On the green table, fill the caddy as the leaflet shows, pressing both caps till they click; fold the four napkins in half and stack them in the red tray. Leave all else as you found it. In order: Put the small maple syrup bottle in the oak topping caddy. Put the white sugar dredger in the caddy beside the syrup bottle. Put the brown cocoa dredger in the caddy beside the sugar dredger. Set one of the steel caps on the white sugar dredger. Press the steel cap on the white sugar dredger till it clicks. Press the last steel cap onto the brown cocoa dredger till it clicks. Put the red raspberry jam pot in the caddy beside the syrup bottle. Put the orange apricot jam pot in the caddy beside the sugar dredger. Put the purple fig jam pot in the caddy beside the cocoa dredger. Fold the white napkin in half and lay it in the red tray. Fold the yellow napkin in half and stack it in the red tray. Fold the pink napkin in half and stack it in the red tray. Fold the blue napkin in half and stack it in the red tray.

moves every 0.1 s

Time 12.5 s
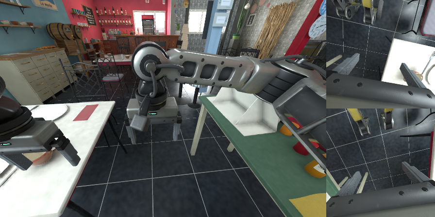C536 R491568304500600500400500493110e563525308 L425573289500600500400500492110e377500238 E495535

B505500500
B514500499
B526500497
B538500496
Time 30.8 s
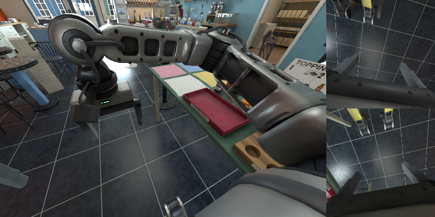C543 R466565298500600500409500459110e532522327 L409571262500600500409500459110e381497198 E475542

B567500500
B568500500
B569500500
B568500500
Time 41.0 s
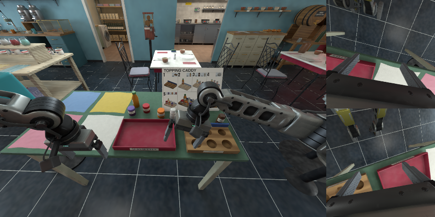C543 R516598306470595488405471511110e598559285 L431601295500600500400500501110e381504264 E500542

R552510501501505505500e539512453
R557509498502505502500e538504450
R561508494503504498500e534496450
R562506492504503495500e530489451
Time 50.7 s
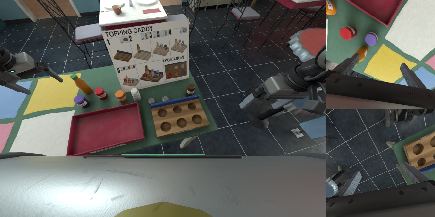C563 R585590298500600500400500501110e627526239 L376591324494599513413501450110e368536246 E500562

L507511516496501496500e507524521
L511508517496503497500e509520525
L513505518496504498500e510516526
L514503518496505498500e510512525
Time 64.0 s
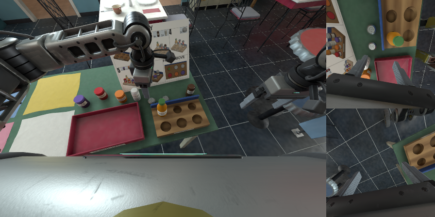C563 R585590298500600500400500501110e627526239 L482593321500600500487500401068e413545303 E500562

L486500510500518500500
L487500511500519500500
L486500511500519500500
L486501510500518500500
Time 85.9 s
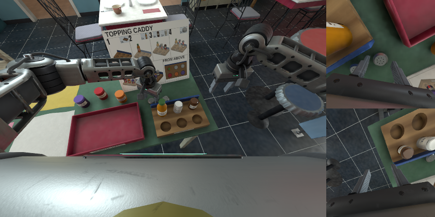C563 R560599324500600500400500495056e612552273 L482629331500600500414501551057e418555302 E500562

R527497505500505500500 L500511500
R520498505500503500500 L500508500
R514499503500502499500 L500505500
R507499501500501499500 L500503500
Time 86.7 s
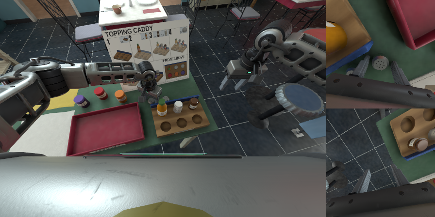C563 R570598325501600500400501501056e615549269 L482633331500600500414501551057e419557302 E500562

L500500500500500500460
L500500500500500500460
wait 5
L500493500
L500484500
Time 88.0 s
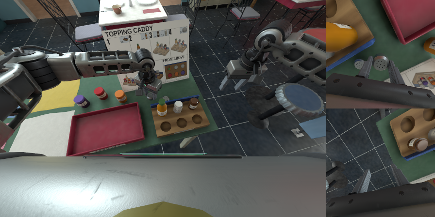C563 R570598325501600500400501501056e615549269 L482619331500600500414500551041e417550303 E500562

L516457499
L531468499500500500500
L543483498
L549494497
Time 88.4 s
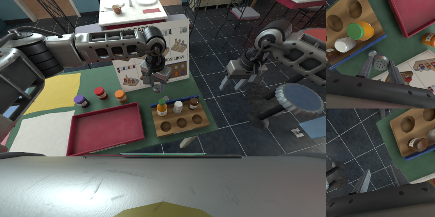C563 R570598325501600500400501501056e615549269 L494604330500600500414500551041e425544308 E500562

L549499491
L546500483
L534501474
L522502469
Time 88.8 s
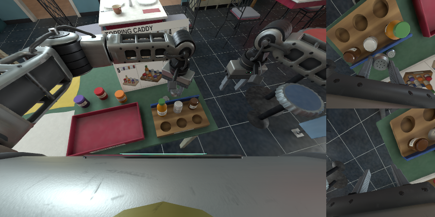C563 R570598325501600500400501501056e615549269 L512604323499600500414499551041e442545309 E500562

L513507473
L508511480
L504513489
L501512497
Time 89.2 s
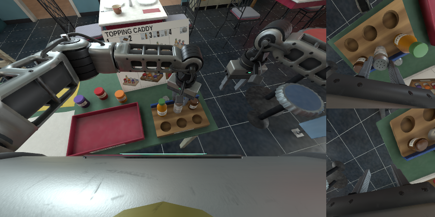C563 R570598325501600500400501501056e615549269 L516608314500600500414500551041e445547308 E500562

L500508500
hold
hold
hold
L500501500
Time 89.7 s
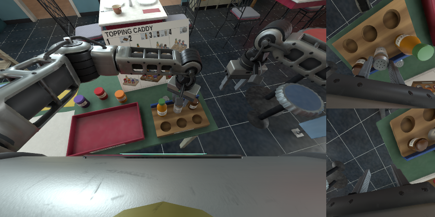C563 R570598325501600500400501501056e615549269 L516610314500600500414500551041e445548308 E500562

L499502501
L499504501
L500504500
L500504500
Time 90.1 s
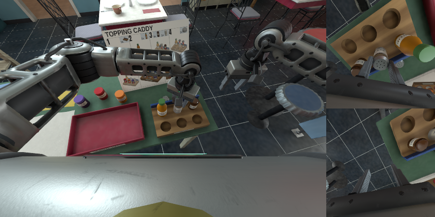C563 R570598325501600500400501501056e615549269 L516612314500600500414500551041e445549308 E500562

L500504500
L500504500
L500506500
L500500500
hold
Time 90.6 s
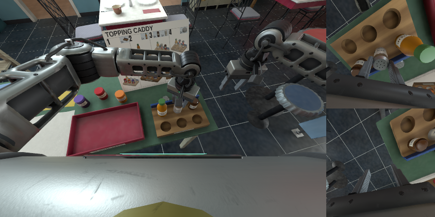C563 R570598325501600500400501501056e615549269 L516612314500600500414500551041e445549308 E500562

hold
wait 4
L500503500
L500506500
L500508500
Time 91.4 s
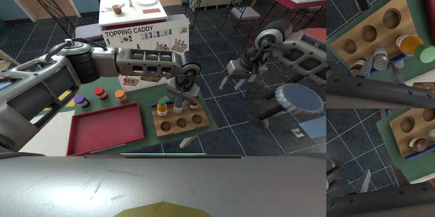C563 R570598325501600500400501501056e615549269 L516612315500600500414500551041e445549308 E500562

L500511500
L500513500
hold
L500511500
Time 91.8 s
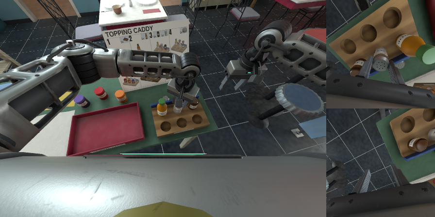C563 R570598325501600500400501501056e615549270 L516613315500600501414500551041e445550308 E500562

L500512500
hold
L499512499
hold
L499513499
hold
L500514499
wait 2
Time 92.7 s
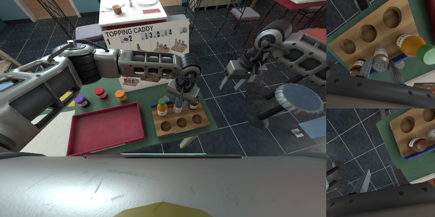C562 R570598325501600500400501501056e615549270 L517614315499600501414499551041e446550308 E500562

L501501501500500500500
hold
hold
hold
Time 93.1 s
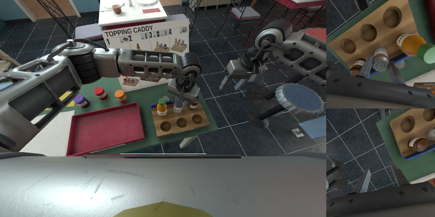C563 R570598325501600500400501501056e615549269 L517613315499600501414499551041e446549308 E500562

hold
hold
L500500500
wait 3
L500500500500500500513
hold
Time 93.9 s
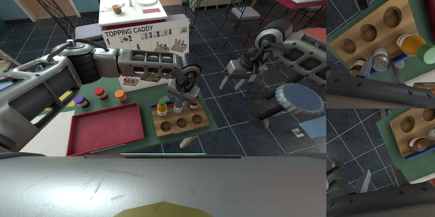C563 R570598325501600500400501501056e615549269 L517613315499600501414499551042e445549308 E500562

hold
hold
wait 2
L499501499499500500500
L498501498498499499500
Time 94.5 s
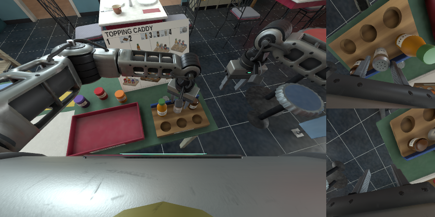C563 R570598325501600500400501501056e615549269 L516614314500600500414500551054e445550308 E500562

L497496499
L498490499
hold
L500497500
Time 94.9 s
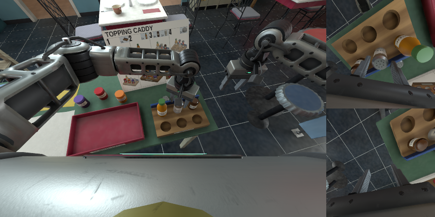C563 R570598325501600500400501501056e615549269 L516611314500600499414501550054e444549308 E500562

hold
hold
L500500500500500500460
L500500500500500500460
L500500500500500500460
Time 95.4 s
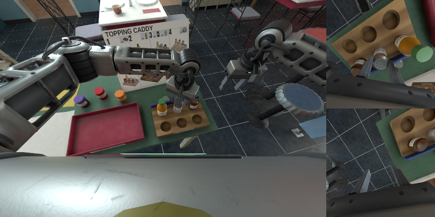C563 R570598325501600500400501501056e615549269 L516611314500600499414501550040e444548308 E500562

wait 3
L500502500
L500505500
L500508500
L499510500
L499513499
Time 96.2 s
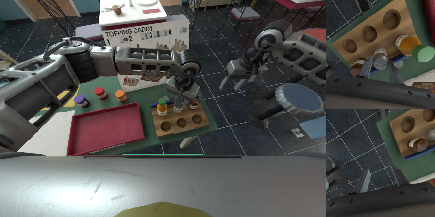C563 R570598325501600500400501501056e615549270 L516611315501600500414501550039e444549308 E500562

L499516499
L499517500
L499518500
L499519500
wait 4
L499520500
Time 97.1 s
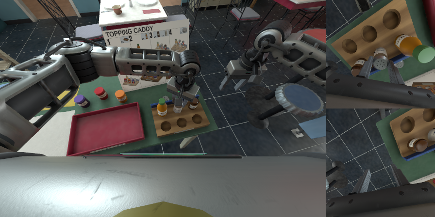C562 R570598326501600500400501501056e616549270 L516611315501600500414500551039e445549309 E500562

hold
L499519500
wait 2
L499515500
L499511500
L499507500
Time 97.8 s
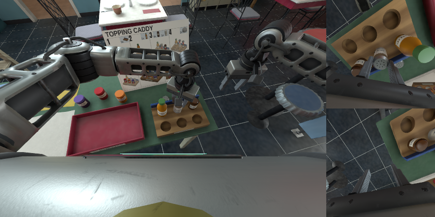C563 R570598325501600500400501501056e615549270 L516611314501600500414500550039e444549308 E500562

L499503500
L499500500
L499497500
L499496500
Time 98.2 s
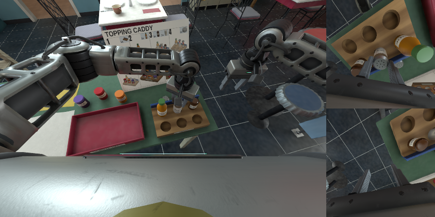C563 R570598325501600500400501501056e615549269 L516610314500600499414501550039e444548308 E500562

hold
hold
hold
L501502500
L501503500
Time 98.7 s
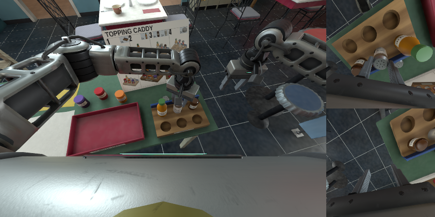C563 R570598325501600500400501501056e615549269 L516611314500600499414501550039e444548308 E500562

L501503499
L500501499
hold
hold
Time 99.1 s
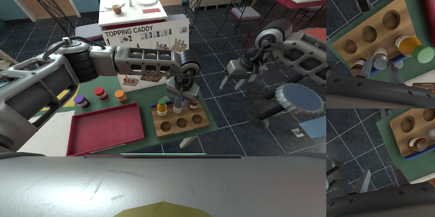C563 R570598325501600500400501501056e615549269 L516611314500600499414501550039e444549308 E500562

L500500500500500500517
hold
L500500500
hold
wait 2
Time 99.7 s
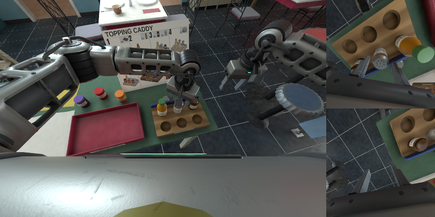C563 R570598325501600500400501501056e615549269 L516611314500600499414501550056e444548308 E500562

L500494500
L500486500
L500478501
L498472501
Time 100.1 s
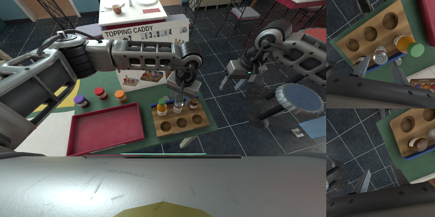C563 R570598325501600500400501501056e615549269 L516606314500600499414501550056e444546309 E500562

L491467502
R499500500 L481468504
R495500501500501500500 L469480508500497500500
R489499501500502500500 L460493511500493500500
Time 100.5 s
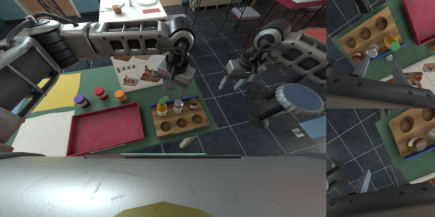C563 R569598326500600500400500502056e615549270 L506593317500600500412501547056e436539310 E500562

R482499502500503500500 L455500511499491500500
R476499503500504500500 L454501511499490501503
R471500503500507500500 L455501511500489501500
R466499504500509500500 L455500511500488500504
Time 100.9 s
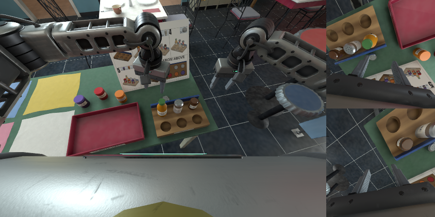C563 R558598327500600500400500510056e610552276 L486593322500600499406500533062e418539306 E500562

R463499504500509500500 L455500511500487500500
R462499504500510500500 L455500511500487500500
R463499504500511500500 L455500511500487501500
R463498504500511500500e477499522 L455500511500487501504
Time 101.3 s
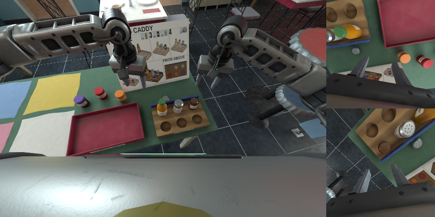C563 R544597328500600500403500523056e600556285 L469593326500600499401501517062e402538299 E500562

R464499504500511500500e476498521 L454501511500486501500
R464499504500511500500e475497520 L454501512500486500500
R463499504500511500500e474496519 L455500512500486500500
R463498504501511501500e474492519 L455500511500486500504
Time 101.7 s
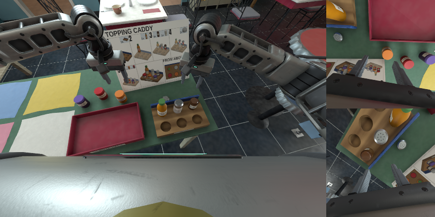C563 R526597331501600500409501541056e589554295 L447593332500600500400500493070e390537290 E500562

R463499504500511501500e473494517 L455500511500487501500
R463499504500510500500 L455500511500487501500
R463500504500509500500 L455500511500487500500
R465503504500508500500 L455501511500488500500
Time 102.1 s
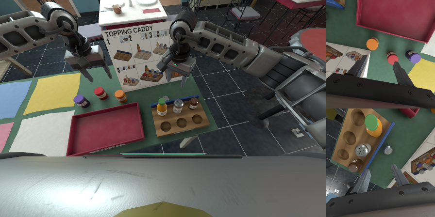C563 R512596332501600500415501553056e576553302 L430593336500600499403500476070e383535282 E500562

R470513504501506501500 L456505511500489500500
R477523503501504501500 L460512510500490501503
R487527501 L471520507501492501500
R495525500 L484525504501494501500
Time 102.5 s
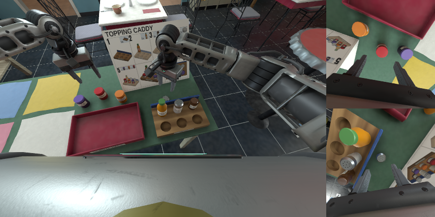C563 R502604333500600500419500558056e567556303 L413598340500600500408500462073e380536277 E500562

R499519500 L493522502500496500500
R500514500 L498517501500497500500
R500507500 L500509500
hold
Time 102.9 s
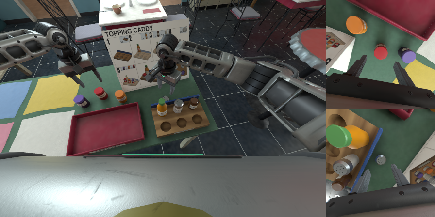C563 R501611333500600500419500558056e566559302 L411606341500600500410500457073e380539277 E500562

hold
hold
R501507501
R501515501 L500500500
R500524500
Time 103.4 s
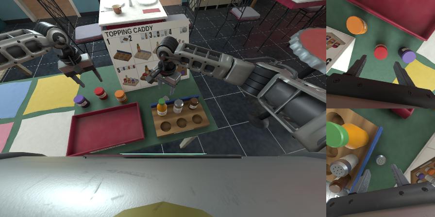C563 R502614334500600500419500558056e566560301 L411606341500600500410500457073e380539277 E500562

R499529499
R500529500
R501526500
R500521500
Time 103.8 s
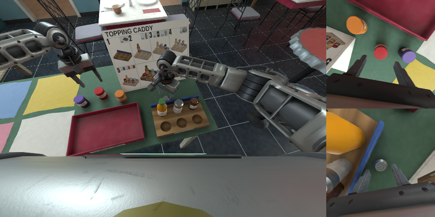C563 R501626334500600500419500558056e565564299 L411606341500600500410500457073e380539277 E500562

R500517500500500500500
R500513500
R500510499
R500505500
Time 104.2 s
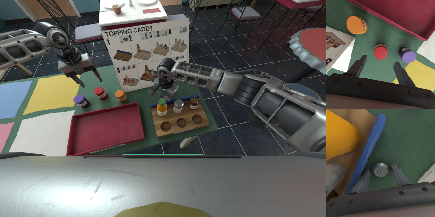C563 R501632334500600500419500558056e563566298 L411606341500600500410500457073e380539277 E500562

hold
hold
hold
R500500500500500500460
R500500500500500500460
